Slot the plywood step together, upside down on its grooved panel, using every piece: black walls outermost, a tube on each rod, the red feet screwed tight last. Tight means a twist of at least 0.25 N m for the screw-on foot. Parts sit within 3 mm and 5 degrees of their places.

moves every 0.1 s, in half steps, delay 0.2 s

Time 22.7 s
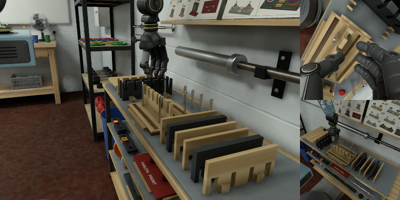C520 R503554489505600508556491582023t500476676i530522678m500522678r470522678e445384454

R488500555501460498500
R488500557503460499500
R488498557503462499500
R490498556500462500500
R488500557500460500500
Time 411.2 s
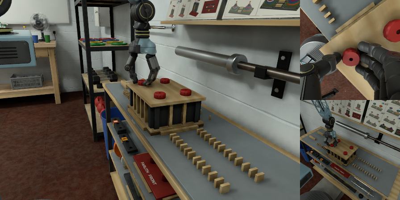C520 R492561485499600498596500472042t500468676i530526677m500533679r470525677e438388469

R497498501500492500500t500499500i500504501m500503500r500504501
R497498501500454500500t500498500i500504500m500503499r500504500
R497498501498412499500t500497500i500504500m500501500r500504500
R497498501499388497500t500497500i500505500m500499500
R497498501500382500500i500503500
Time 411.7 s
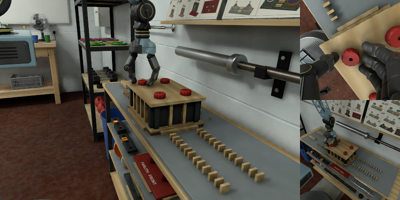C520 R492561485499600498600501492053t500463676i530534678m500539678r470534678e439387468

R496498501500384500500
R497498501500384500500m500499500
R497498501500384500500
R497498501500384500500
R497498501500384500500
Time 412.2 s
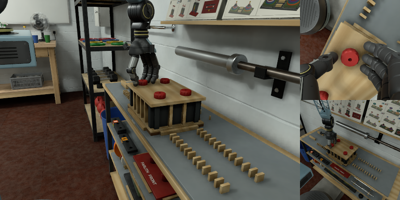C520 R492561485502600499557500582054t500461676i530538678m500538678r470537678e445386458

R495498502500384500500
R497498501500384500500
R497500501500384500500
R497500501500386500500
R497500501500388500500
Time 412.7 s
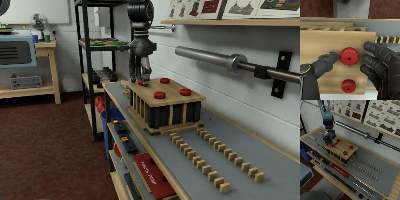C520 R492561485502600501457500590054t500461676i530538678m500538678r470537678e453387445

R497500501500392500500
R497500501500394500500
R497500501500396500500
R497500501500398500500
R496500501500400500500
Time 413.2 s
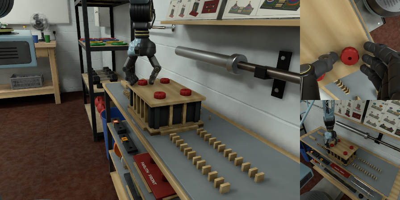C520 R492561485500600502401500514054t500461676i530538678m500538678r470537678e462391431

R497500501500402500500
R497500503500402500500t500502500i500499500m500498500r500499500
R497500503500404500500t500505500i500495500m500495500r500495500
R496500501500404500500t500509500i500492500m500492500r500492500
R496500501500428500500t500505500i500490500m500490500r500495500
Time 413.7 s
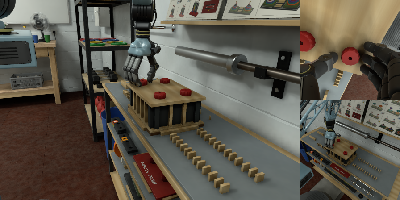C520 R492561485499600501427500432053t500461676i530538678m500537678r470537678e471398418

R497500501500464500500t500505500i500496500m500495500r500496500
Rt500500499i500496500m500501500r500496500
Rt500506499i500499500m500498499r500498500
Rt500513496i500495499m500492498r500495499
Rt500520494i500492498m500488497r500492498
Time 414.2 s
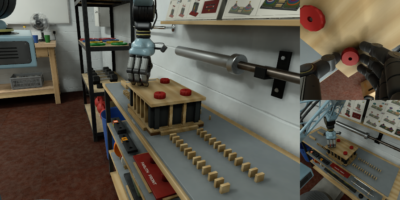C520 R492561485498600501461500408042t500467676i530528678m500532678r470529678e476403411

Rt500520494m500487497
R496498501500524500500t500520493i500493498m500485496r500493498e512516479
R494498498500560500500t500519494m500484496r500495499
R494498498500588500500t500517495i500498500r500498500
R492498499498600499500t500515496i500501501m500485497r500501501
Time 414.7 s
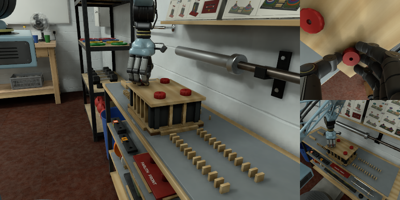C520 R492561485498600501451500413038t500471675i530520675m500532678r470520676e476403412

R492498499499602497500t500512497i500502501m500488498r500503501
R492498499501602498500t500511497i500503501m500489498r500503501
R491498501500602500500t500509497i500503500m500490498r500503500
R493500502500604500500t500508498i500503501r500503501
R492500504500604500500t500508498i500503501
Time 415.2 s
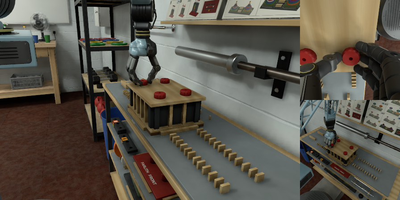C520 R492561485500600502402500481038t500470676i530521676m500532678r470521676e468395423

R492498504500606500500t500509498i500501501m500490498
R492500504500610500500t500510497
R494500504498612499500
R493500506498614499500
R493498506500616500500
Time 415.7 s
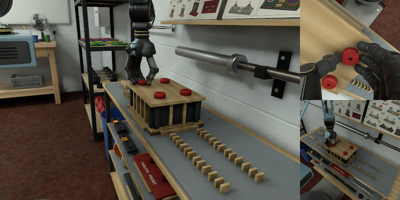C520 R492561484501600502427500568039t500469676i530523677m500531678r470523677e459389436

R493498506500618500500
R495500507500618500500
R495500507498616499500
R495498507498616499500
R495498507501618498500
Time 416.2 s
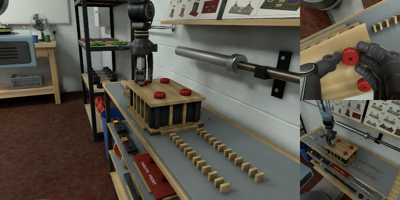C520 R492561484501600500520500598038t500469676i530523677m500531678r470523677e450387450

R496498505501618498500
R496498505500616500500
R498498506498616499500
R498498506498616499500t500508498
R498498506500604500500t500505499m500494499
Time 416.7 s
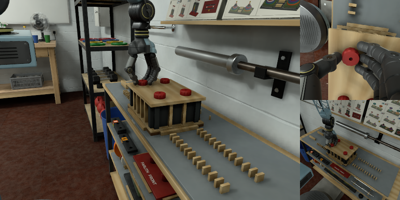C520 R492561485500600499594500534038t500470676i530523677m500532679r470523677e442387461

R499498504500568500500t500501500m500499500
R497498501500534500500t500499500i500501500m500501500
Rr500501500
Rt500499500i500502500r500502500
Rt500499500i500502500m500501500r500503500
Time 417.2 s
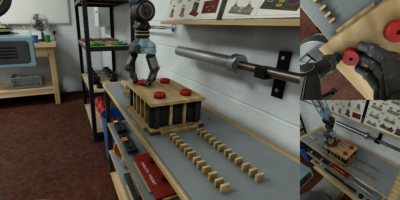C520 R492561485499600499596500472041t500469676i530523677m500533679r470523677e438388469

Rt500495500i500505500m500504500r500505500
Rt500491499i500510500m500507499r500510500
Rt500493500i500510501m500507499r500509501
R497498503498494499500t500500499i500504501m500501500r500504501
R497498503498454499500t500499500i500504500m500501500r500504500
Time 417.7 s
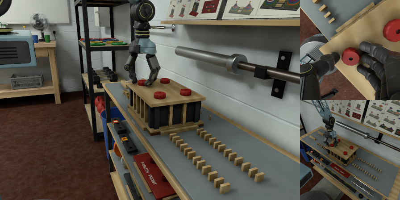C520 R492561485499600499596500472052t500463676i530531677m500538678r470531677e438388469

R497498503500412500500t500499500i500504500r500504500
R497498501500388500500m500499500
R498498499500382500500m500498500
R497498501500382500500
R498498499500384500500
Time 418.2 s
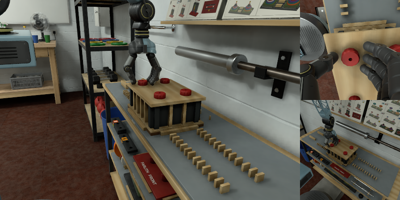C520 R492561485501600498594500533055t500461676i530537678m500539678r470537678e441387464

R497498501500384500500
R497498501500384500500
R495498502500384500500
R495498502500384500500
R497500501500384500500
